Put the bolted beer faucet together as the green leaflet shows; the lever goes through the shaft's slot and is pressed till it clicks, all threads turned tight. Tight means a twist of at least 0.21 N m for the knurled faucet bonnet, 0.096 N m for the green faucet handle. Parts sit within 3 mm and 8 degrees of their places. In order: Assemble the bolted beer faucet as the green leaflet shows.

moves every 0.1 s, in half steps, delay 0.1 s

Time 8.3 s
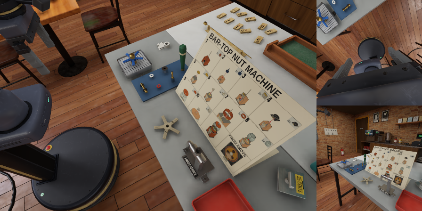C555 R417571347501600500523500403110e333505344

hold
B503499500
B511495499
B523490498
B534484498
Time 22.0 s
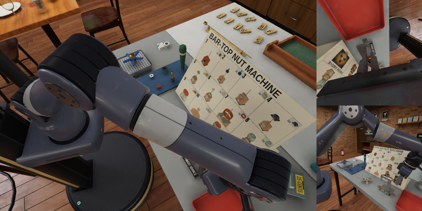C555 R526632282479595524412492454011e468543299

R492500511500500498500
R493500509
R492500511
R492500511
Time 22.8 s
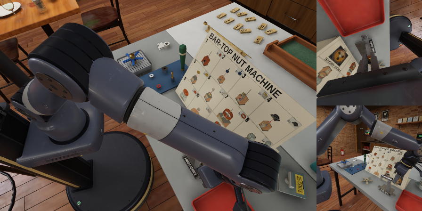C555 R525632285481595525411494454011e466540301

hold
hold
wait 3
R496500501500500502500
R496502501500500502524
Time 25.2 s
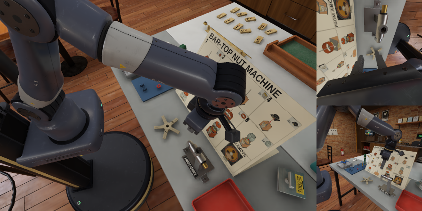C555 R518620321486598515436503423035e453522322

R475516627498452486500
R475518627498450486500
R475518627498450486500
R476514629496450488500
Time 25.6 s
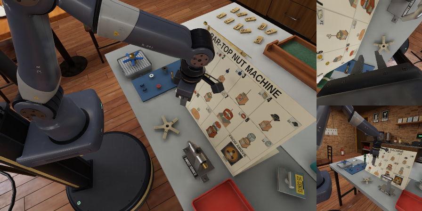C555 R512624349492599508470506405035e448519336

R477508627496452490500
R476504629496454490500
R475502625494458491500
R480506615495464493500
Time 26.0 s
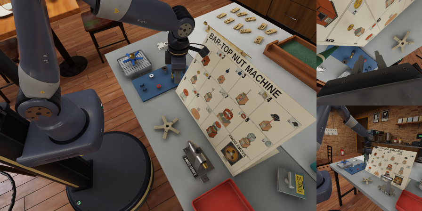C555 R507625377497600502504502400035e445519349

R481514598497468494500
R486530567497478496500
R490544540500488498500
R497540517500494500500
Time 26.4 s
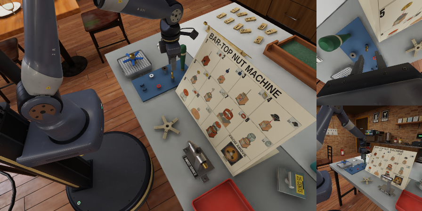C555 R504632394500600499521499402035e447523359

R498526502
R500512498
hold
hold
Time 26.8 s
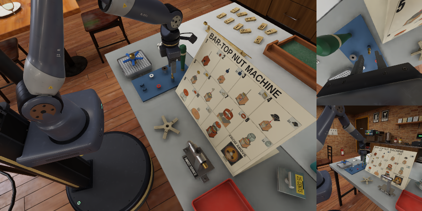C555 R504636394500600499522499403035e448524360

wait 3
R499500496
hold
R499498496
hold
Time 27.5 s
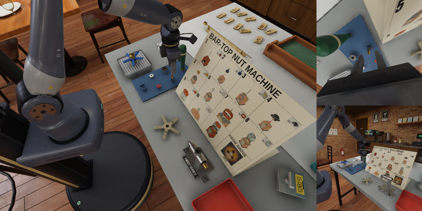C555 R504636394500600499522499403035e448524360

hold
R498514498
R496528499
R496536499
R498534498
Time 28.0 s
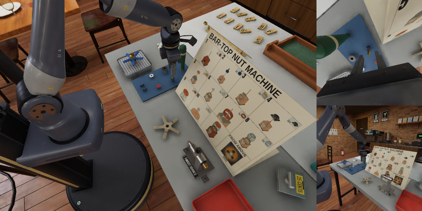C555 R504640394500600499522499403035e450526361

R500524500
R498512498
R498504498
R500500498
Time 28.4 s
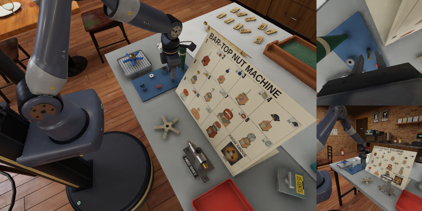C555 R504644394500600499522499403035e452528362

hold
R500498498500500500465
hold
hold
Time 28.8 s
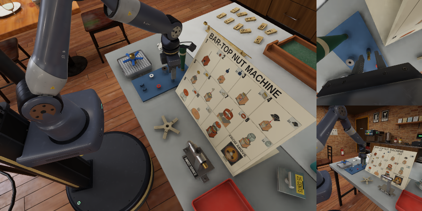C555 R504645394500600499522499403024e452528362

hold
hold
hold
hold
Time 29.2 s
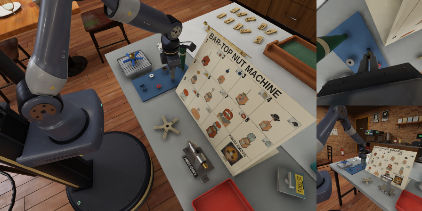C555 R504645394500600499522499403007e452528362

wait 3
R498476498
R500448498
R501426492
R503420477500498500500
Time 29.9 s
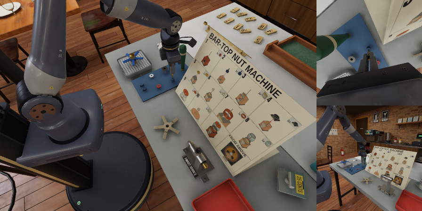C555 R504635393500600499522499403007e448524359

R506426448500496500500
R511442417500494500500
R515456392500492502500
R517464376500492502500
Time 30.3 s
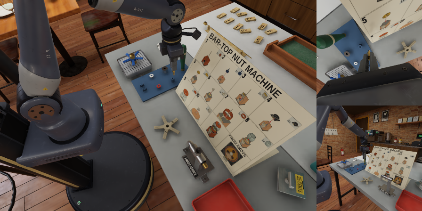C555 R506622378500600499527499404007e443517349

R520470367500490500500
R520470367498490500500
R518470368498490500500
R518470370498490500500
